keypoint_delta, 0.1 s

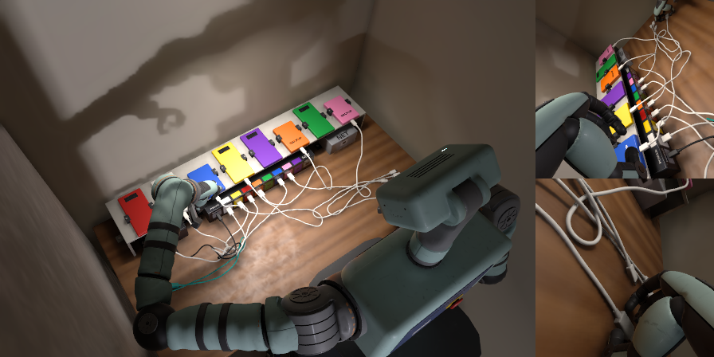R 465 1275 755, 31 95 3, -10 0 100, 14, tips 14 20 91, 14 59 91, 6 36 63. L -133 1031 584, -6 100 6, -66 0 -75, 9, tips 15 -24 90, 14 -55 92, 5 -36 62. Base. Camera 2074, 2 84 54, 100 -2 0

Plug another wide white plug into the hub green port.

R500502500500499505501500494t501505500i500496501m500500500 L500500500503500504498500497t500500500i500500500m500500500 B500500500
